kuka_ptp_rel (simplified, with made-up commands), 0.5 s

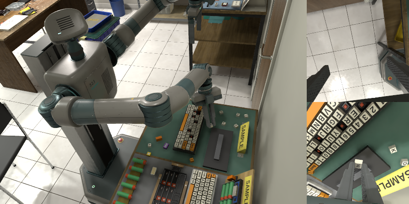R joints 100 -4 -105 81 -95 93 -46, 636 66 72, 26 -31 -91, 77 64 0, 15. L joints 124 78 -95 109 107 -114 35, 443 506 268, 0 0 -100, 0 -100 0, 128. Torso joints 601. Base. Camera 768 -665 972, -35 62 -70, 92 38 -13

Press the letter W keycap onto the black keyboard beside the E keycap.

R: PTP_REL {A1 -3.19, A2 -10.30, A3 1.67, A4 -12.52, A5 8.90, A6 7.20, A7 25.24}
R: GRIP(11.6)
L: PTP_REL {A1 0.00, A2 -0.14, A3 0.00, A4 0.03, A5 0.05, A6 0.01, A7 0.16}
